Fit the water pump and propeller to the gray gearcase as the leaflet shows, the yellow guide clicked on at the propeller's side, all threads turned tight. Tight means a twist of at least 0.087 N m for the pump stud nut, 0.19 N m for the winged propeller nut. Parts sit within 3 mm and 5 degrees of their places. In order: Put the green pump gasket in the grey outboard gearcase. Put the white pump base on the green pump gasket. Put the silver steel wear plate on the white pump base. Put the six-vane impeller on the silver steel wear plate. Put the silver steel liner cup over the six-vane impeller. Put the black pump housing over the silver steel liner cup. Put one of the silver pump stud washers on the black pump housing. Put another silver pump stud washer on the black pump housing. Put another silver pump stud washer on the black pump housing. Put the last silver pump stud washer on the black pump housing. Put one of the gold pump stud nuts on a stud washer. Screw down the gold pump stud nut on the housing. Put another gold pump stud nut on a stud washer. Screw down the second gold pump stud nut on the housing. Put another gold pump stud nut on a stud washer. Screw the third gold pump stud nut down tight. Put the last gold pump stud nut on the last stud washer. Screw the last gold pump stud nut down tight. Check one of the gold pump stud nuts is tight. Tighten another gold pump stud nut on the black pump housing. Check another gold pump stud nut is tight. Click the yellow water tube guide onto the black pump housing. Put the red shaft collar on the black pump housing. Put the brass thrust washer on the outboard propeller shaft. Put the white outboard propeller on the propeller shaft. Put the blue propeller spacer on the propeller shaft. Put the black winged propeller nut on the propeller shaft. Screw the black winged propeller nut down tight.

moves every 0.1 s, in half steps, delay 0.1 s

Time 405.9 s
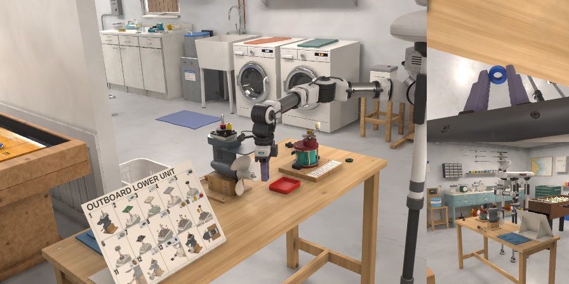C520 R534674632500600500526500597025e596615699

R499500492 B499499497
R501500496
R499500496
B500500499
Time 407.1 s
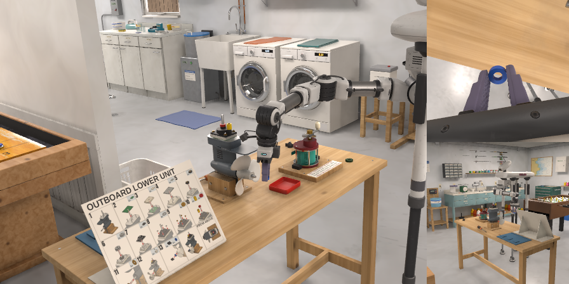C520 R535676637492599508526495596025e597614702

R504526543547500544500
R502526543548500547500
R504524543548500547500
R507522541548500547500
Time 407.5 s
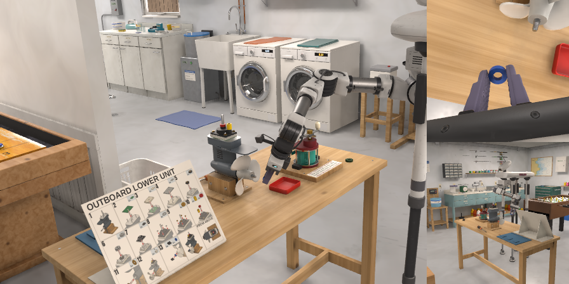C520 R535681646461584538532473591025e598609703

R507518541548500547500
R507518539548500547500
R507518539549502545500
R507518539547502544500
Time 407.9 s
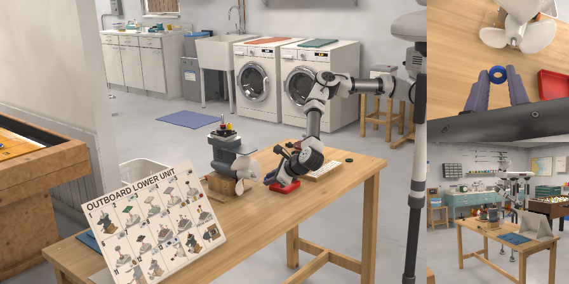C520 R537685656437544564546455577025e597611692

R505514537545500544500
R503510535541500542500
R498504530532500530500
R493502525522500519500
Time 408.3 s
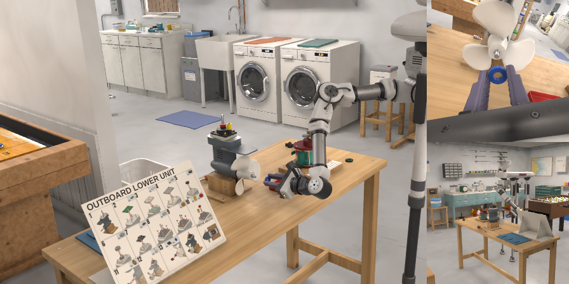C520 R537687662430508571559451564025e598618684

hold
R497500506504500503500
hold
hold
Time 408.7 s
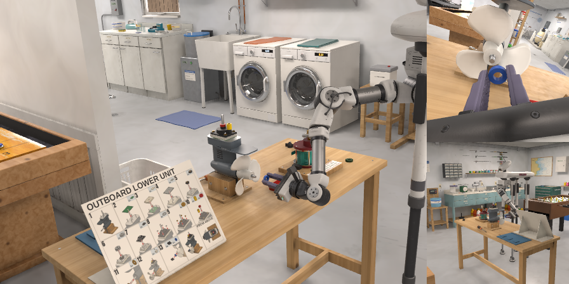C520 R536687665429499571561450561025e598622682

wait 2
R483502506
R468502514
R459502523500498500500
R462502525
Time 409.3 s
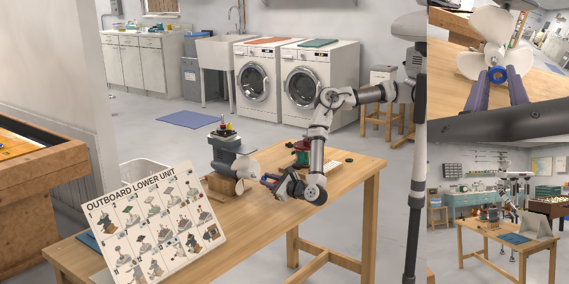C520 R533688666430499571562450561025e598623682

R469502524
R479500519
R488500513
hold
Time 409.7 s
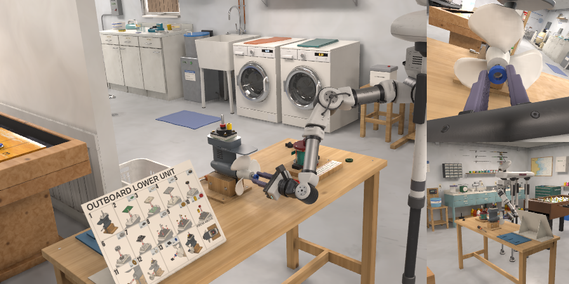C520 R526688671429499570561450561025e598623685

hold
hold
R493500505
R489500511
R486500514
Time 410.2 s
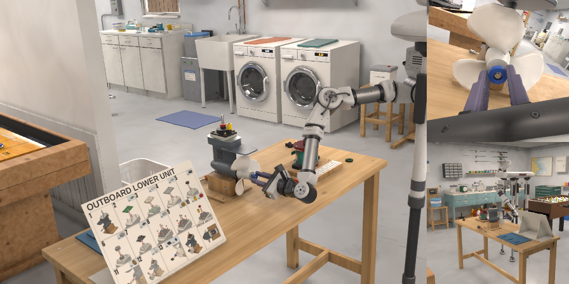C520 R525688672429499570561450561025e598623686

R488500513
R491502509
hold
hold
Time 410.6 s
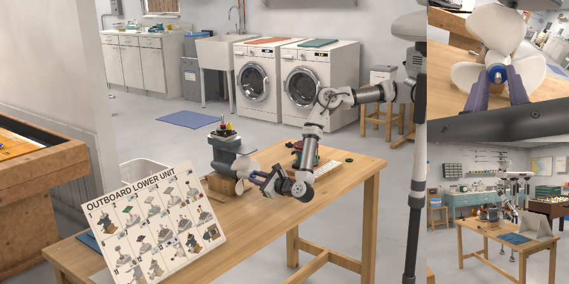C520 R524688673429499570561450561025e597623686

R493502505500500500510
R495502505500500500509
hold
hold
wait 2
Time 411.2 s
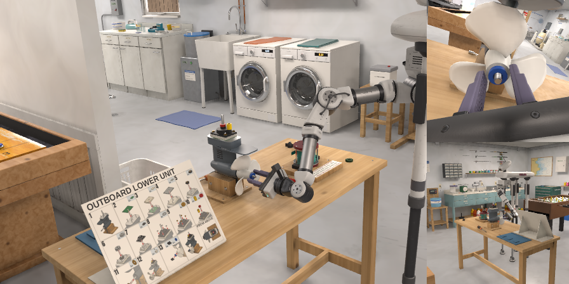C520 R523688674429499570561450561034e597623687

hold
hold
R522490483496498499506
R549476466490496497500
R574454455480494495500
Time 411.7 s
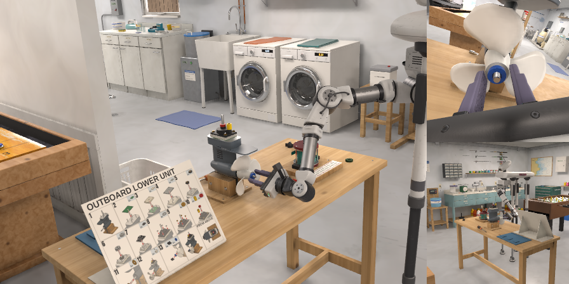C520 R526687672428501569560451563034e597622687

R586432457473490492500e505404537
R588414475469488490500e512386558
R583402495469488490500e522382576
R575396516469490490500e533388587
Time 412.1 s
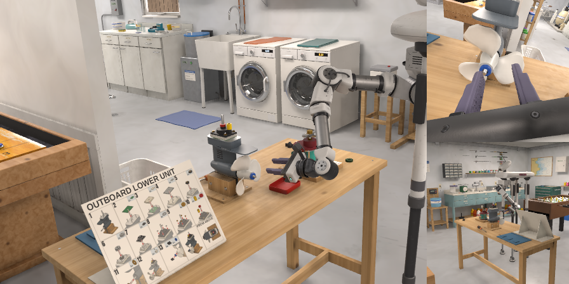C520 R543673665423518562552460576040e598605694

R568394531471492490500e545394603
R564396547471492490500e555416630
R561400557471492490500e562456657
R555404570471492488500e571492677
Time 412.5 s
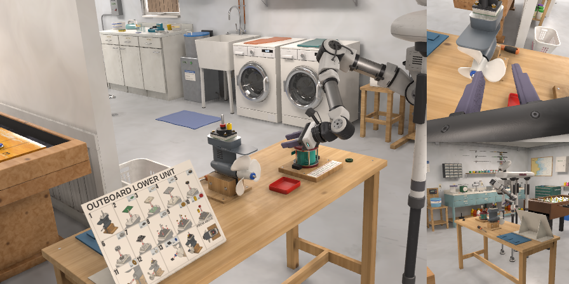C520 R557652672422536551543473586040e607584715

R552408581473492488500e585518681
R548416595475494489500e607518669
R545428605476494487500e631512653
R542442612478496485500e647518640
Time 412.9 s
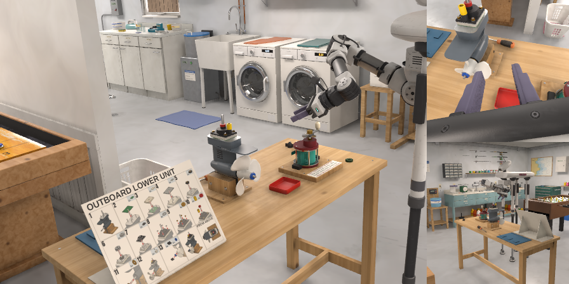C520 R568634689423552538537486592040e624584751

R539456618478496485500
R532472625478496483500
R527486629480498481500
R523502630483498480500e638560559
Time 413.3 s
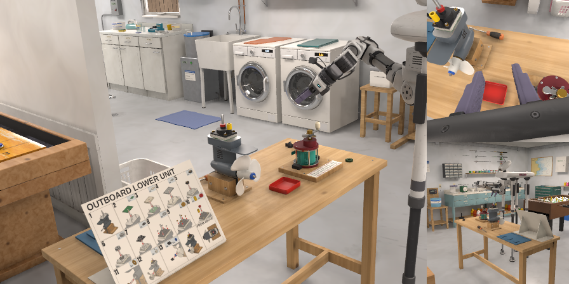C520 R575627714430566526532497595040e655591777

R521514632483500480500e626552539
R517528631483500478500
R513540629485500476500
R508552624487500474500
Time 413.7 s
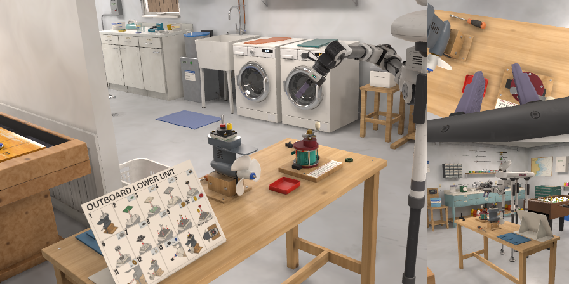C520 R579630741441579516532504595040e681603786

R506560622488502472500
R507566618488502472500
R505572614490502470500
R502580609492502471500
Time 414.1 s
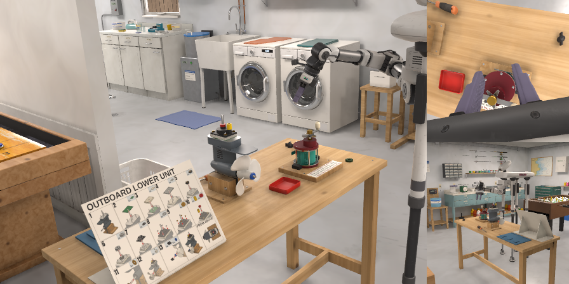C520 R580643766458590509534507594040e689612788

R500584605492502469500
R499588603492502469500e460524501
R497592598494502469500e446526499
R496598594496502469500e440530496
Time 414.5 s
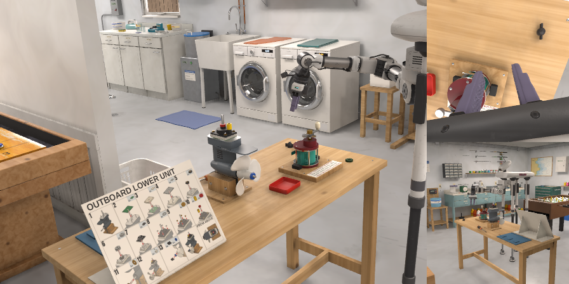C520 R579660788479598503536505593040e684616788

R494600590496502471500
R493604586497504477500
R491608580498504484500
R491606569501502490500
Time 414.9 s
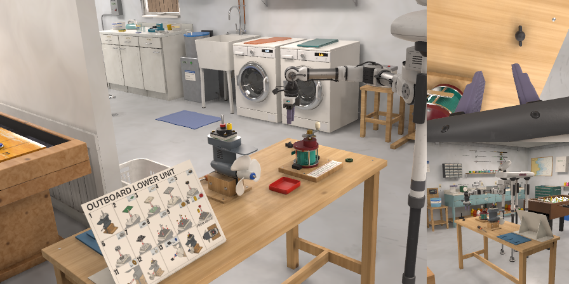C520 R578681806497600499538502592040e671623787

R488600557503502496500
R491582539
R493560523
R495530509
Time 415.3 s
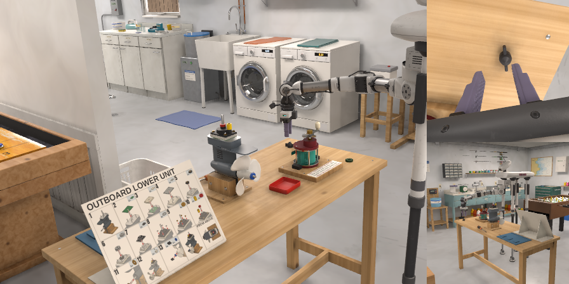C520 R577700816500600499539501592040e661632784

hold
R498500500
hold
hold
hold
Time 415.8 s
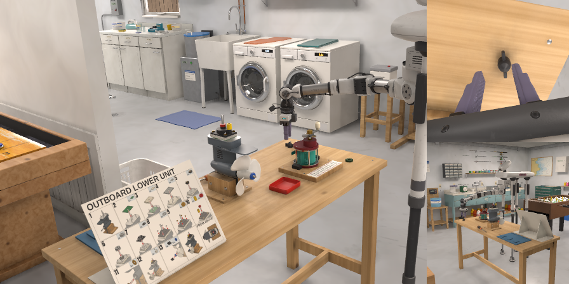C520 R576703817500600500539500592040e660634783

R506504503500508500500
R509510505500516500500
R513518508500518500500
R511526508500516500500
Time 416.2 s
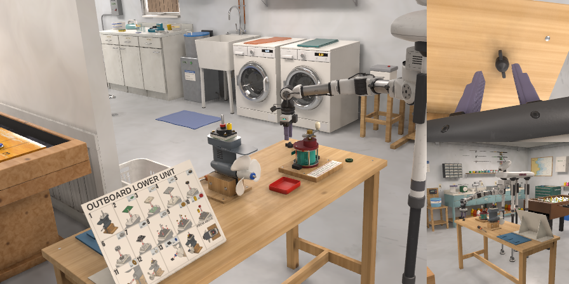C520 R577704818500600500546500589040e661634783

R507536505500510500500
R504544501
R500542498
R500534500
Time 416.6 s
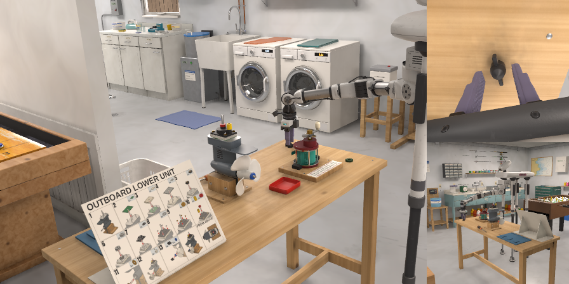C520 R579712819500600500551500586040e662637783

R500518500
R500508500
hold
R500500500500500500492
hold
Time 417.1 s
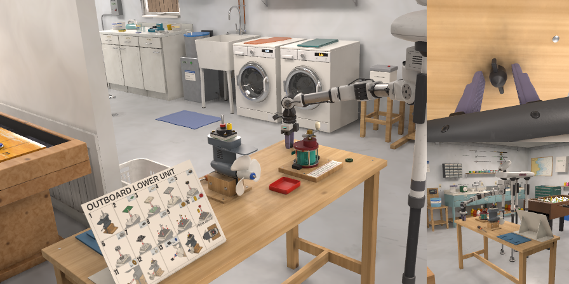C520 R579715819500600500551500586040e661640782

hold
hold
R500500500500500500492
hold
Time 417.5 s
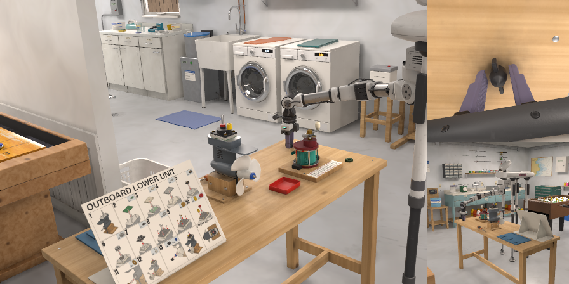C520 R579715819500600500551500586026e661640782

R500500500500500500492
hold
R500500500500500500492
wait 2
R497468492
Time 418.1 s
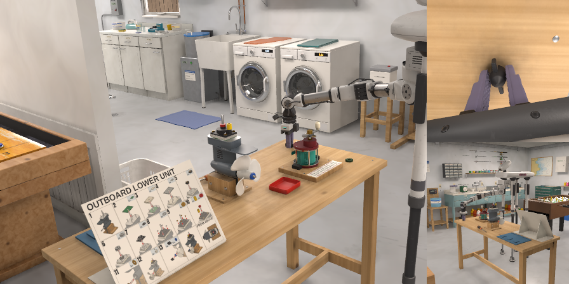C520 R579715819500600500551500586023e661640782

R494432481
R491400462500498500500
R487386446500496500500
R482380435507494507500
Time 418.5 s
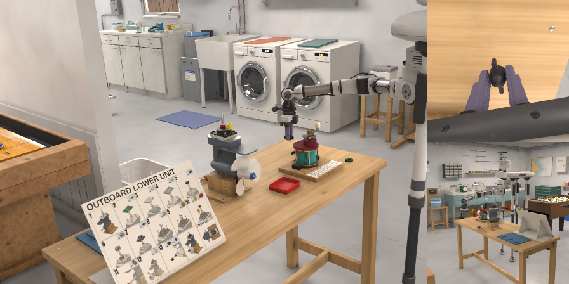C520 R578701813500600501550500587023e663634784

R479380431512494514500
R478384424518494517500e535450511
R476388420520496519500
R473394416519496521500
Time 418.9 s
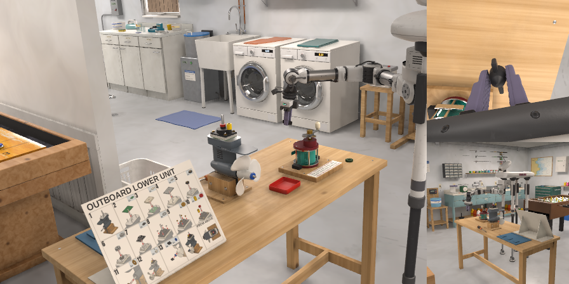C520 R574676798490599511547495588023e670622787

R473398414521496521500
R472404406521494521500
R471408399521494521500
R469416395523496521500
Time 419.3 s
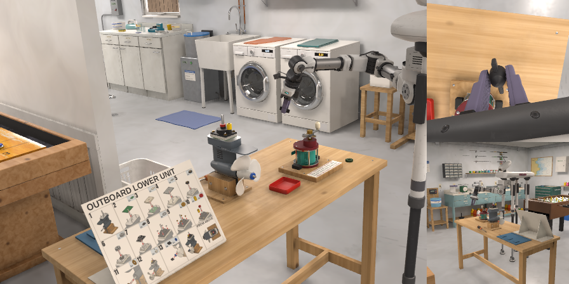C520 R568656780474593525545488589023e672611786

R468424391524496519500
R467434385524496519500
R468444379524496519500e433458471
R466458374524496519500
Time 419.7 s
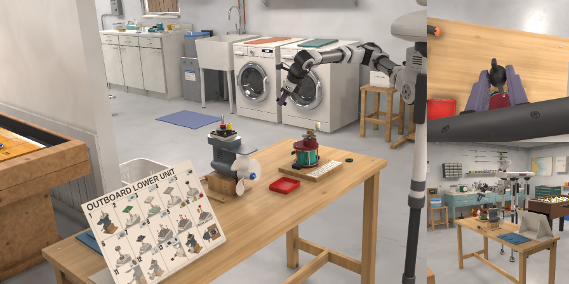C520 R562641757461583540545480587023e664600782

R465472370524496519500
R465488370524496519500
R467502369524494519500
R467518371524496519500
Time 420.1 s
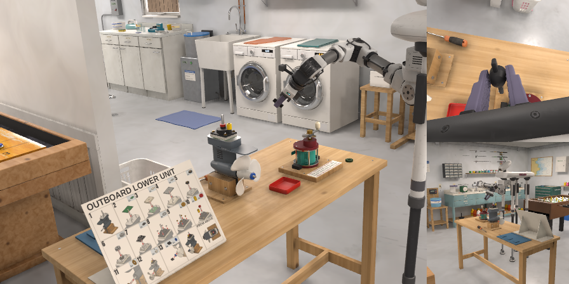C520 R555636730448569551546472584023e646592773

R468532373524496519500
R468546377524496519500
R469556383526498518500
R473568387526498518500e400532372
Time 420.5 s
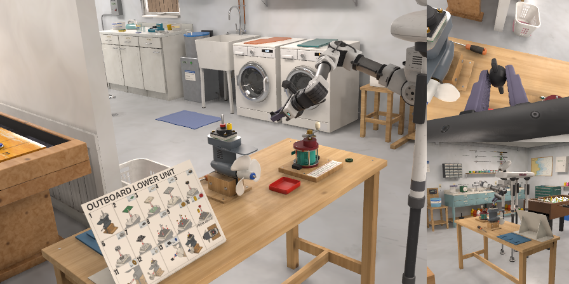C520 R549643704438551560548464580023e623591753

R474578392526498518500e416520360
R475584398524496519500e430520345
R477588402524496517500e442534341
R478594408524498517500e454560347
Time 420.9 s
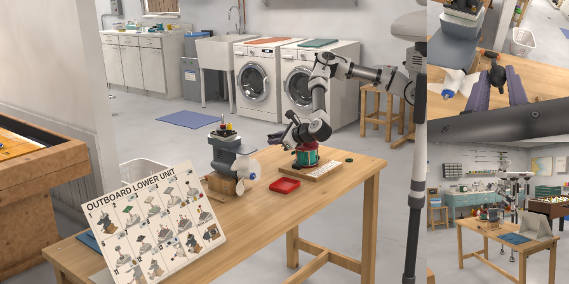C520 R544659682432530567553457573023e605596724

R477600416524498517500e466586360
R477600426524498517500
R480596437524498515500
R482578455519498513500
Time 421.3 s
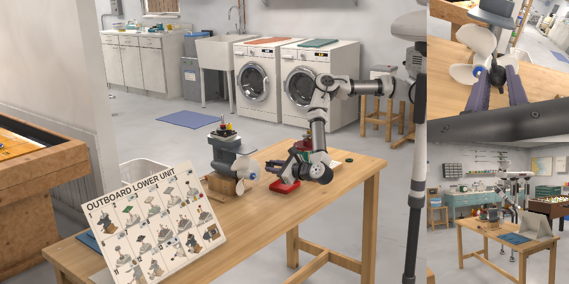C520 R539678666429509570559452565023e597612695

R483554476513498508500
R489528492
R496510497
hold
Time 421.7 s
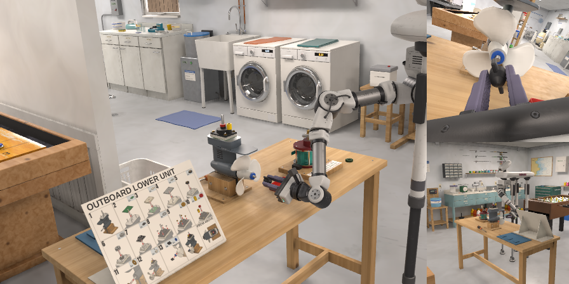C520 R536688661428499570561450562023e598626683

hold
R488500515
R474498529
R465498538
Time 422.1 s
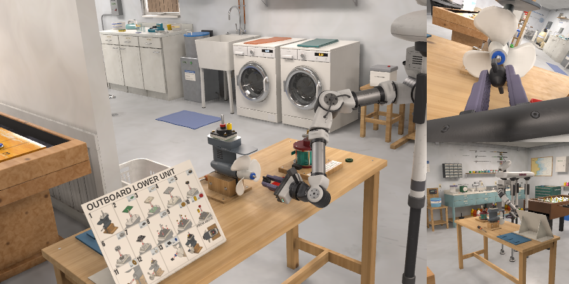C520 R535688663429500570561450562023e598626684

R465500536
R470500530
R475500525
R484500516
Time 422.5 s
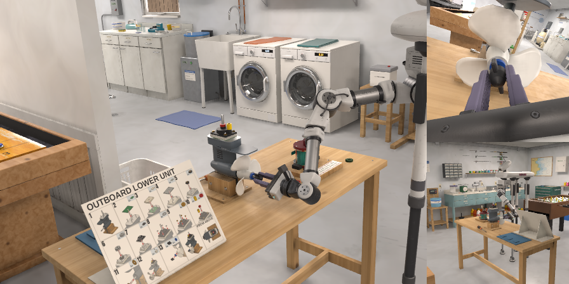C520 R528688669429500570561450562023e597625688

hold
hold
R498500502479500521500
R498500502458500541500
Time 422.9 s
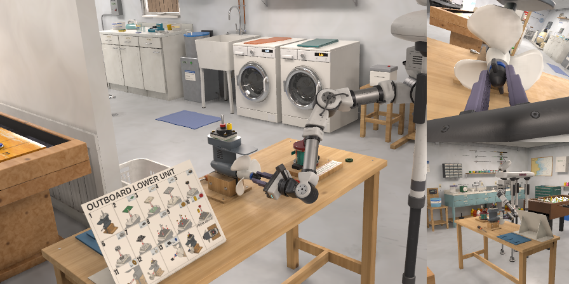C520 R527688670428500570561451562023e597625689

R498500502449500552500
R498500502451500550500
R498500502468500532500
hold
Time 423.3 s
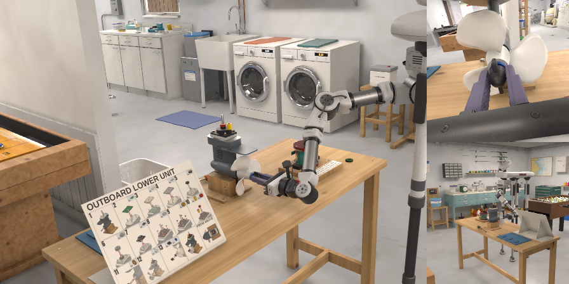C520 R527688670428499570570496571023e597629692

hold
R498500502498500502500
hold
hold
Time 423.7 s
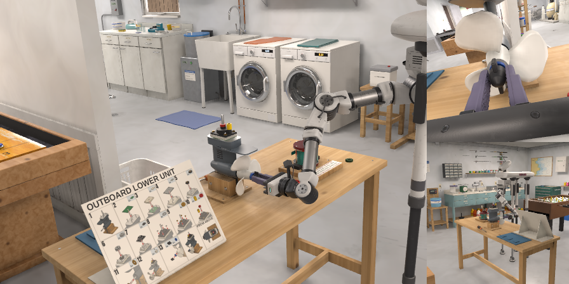C520 R527688670429499570570500571023e597630693

R498500502500500500521
hold
hold
hold
hold
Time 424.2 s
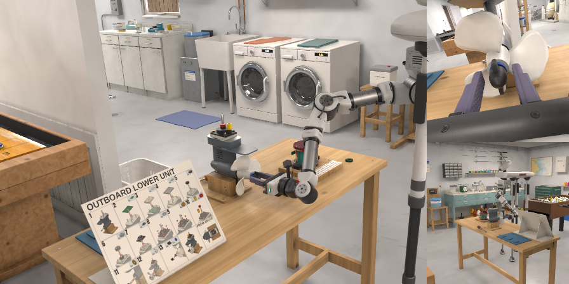C520 R526688671429499570570500571044e597630693

hold
R502498500
R508484503500500498500
R513468510502500498500e496466512
R518466517503500496500e496454512
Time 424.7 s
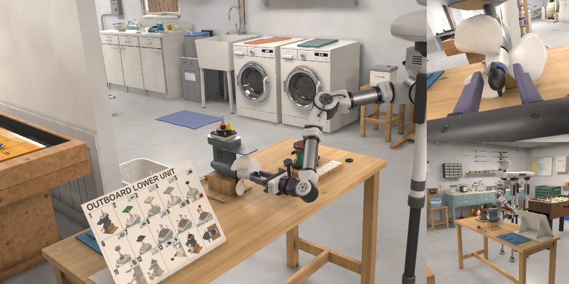C520 R527686671429500570570499571044e597629694

R521474521503500496500
R525486525503500496500
R526500530504500499500
R525514527504502499500
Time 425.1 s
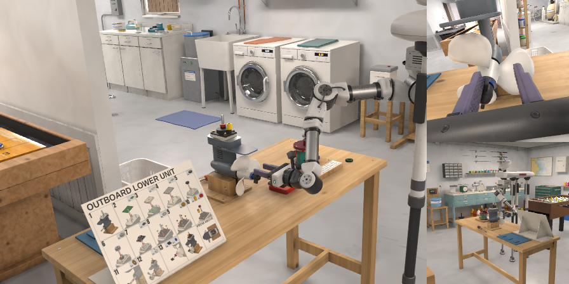C520 R532681675428500569569496572044e597621698

R519528521503502496500e498504498
R511538510503502496500
R504542503503500496500
R498544498503500496500
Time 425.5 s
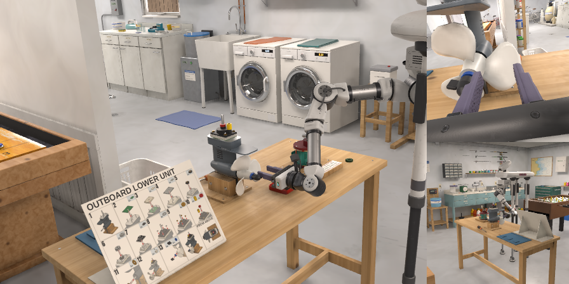C520 R535687679429499570570494571044e597622699

R491538491503500496500
R482526482503500496500
R473512474503500496500
R471500472503500496500
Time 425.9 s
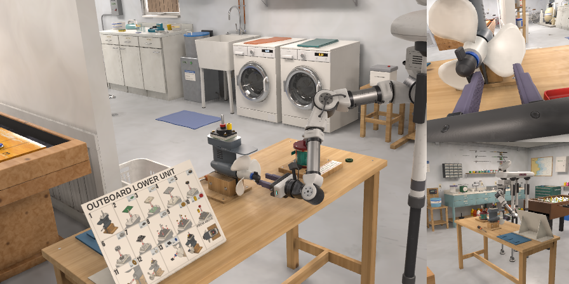C520 R533693677429500570570491571043e597628695

R471488472503500496500
R481474479504498497500
R488462486
R495456495502500498500
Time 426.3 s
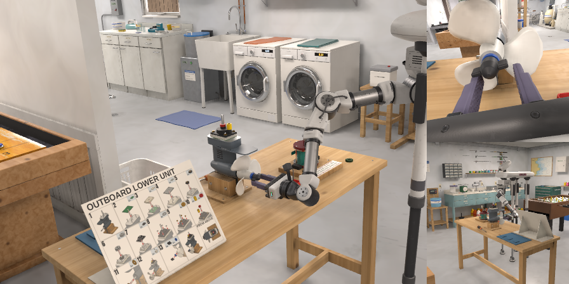C520 R528690672429500570570487571044e597628690

R498454500502500498500
R507460509503500496500
R518470518503500496500
R525482525504500499500
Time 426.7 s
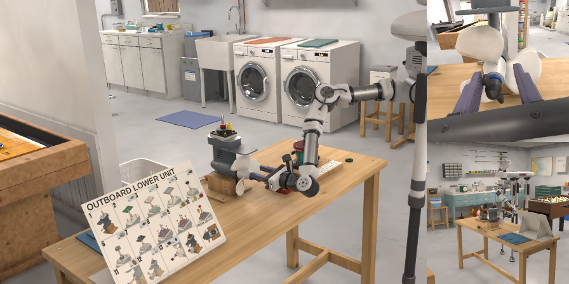C520 R528682672429500570569485571044e597621693

R529494528504500499500
R527510526
R521524523503502496500
R514536516e500516500
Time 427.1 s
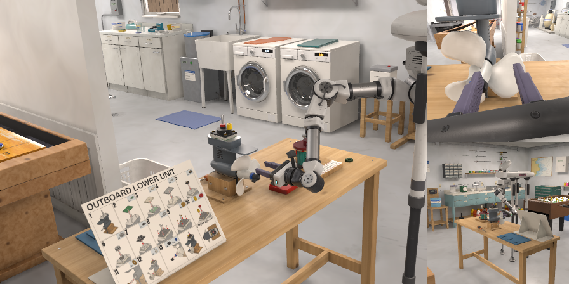C520 R533681678428499570569483571044e597618698

R507542509503500496500
R502544502504500497500
R495540493
R484530484503500496500
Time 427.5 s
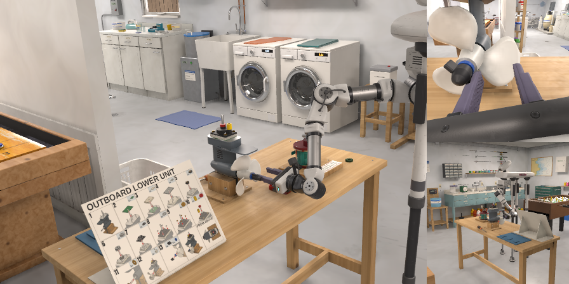C520 R535690679429499570569479570044e597623697

R475518477503500496500
R471504472503500496500
R471492472503500496500
R477476477503500496500
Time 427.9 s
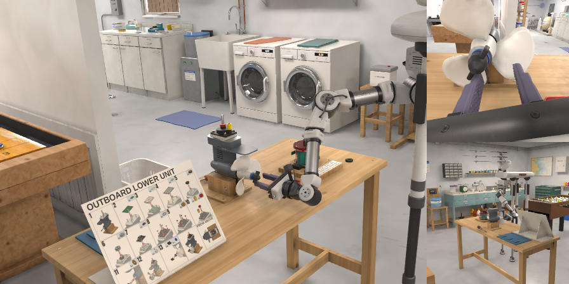C520 R530692675429499570569476569044e597628692

R484468484503498496500
R493474493
hold
R500498500
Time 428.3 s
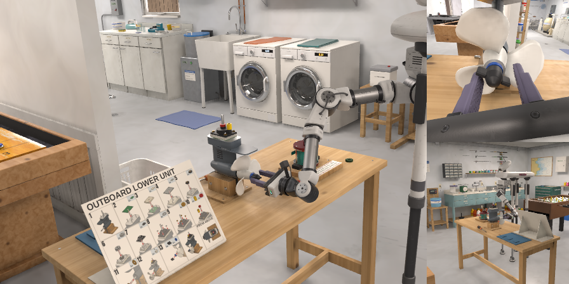C520 R527688672428500570567474569044e597625690

hold
R500496500
R498482498502500500500
R498466498502500498500
R503462504502500498500
